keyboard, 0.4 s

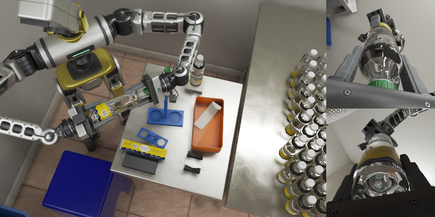R -203 1015 471, 88 -2 47, -47 -10 88, 61. L -118 1015 517, -89 1 -47, -23 -89 40, 58. Base. Camera 1393, 0 90 43, 100 0 0

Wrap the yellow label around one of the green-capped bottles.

R> i18 j10 z7 L> d1 k4 l2 x9
